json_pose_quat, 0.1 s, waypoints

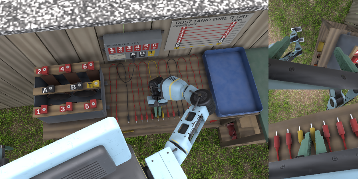R 307 -410 777, -61 22 -76, 34 94 0, 12. L 356 317 1101, 0 -1 -100, 93 -36 0, 110. Base. Camera 123 -149 2075, 28 -15 -95, -45 -89 1
{"right": {"position": [0.307, -0.410, 0.777], "rotation": [0.342, -0.163, -0.924, -0.059], "gripper": 0.012}, "left": {"position": [0.356, 0.317, 1.101], "rotation": [0.003, 0.826, 0.564, -0.002], "gripper": 0.110}, "base": [0.000, 0.000, 0.000]}

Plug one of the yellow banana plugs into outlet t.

{"right": {"position": [0.308, -0.410, 0.778], "rotation": [0.341, -0.162, -0.924, -0.063], "gripper": 0.000}, "base": [0.000, 0.000, 0.001]}
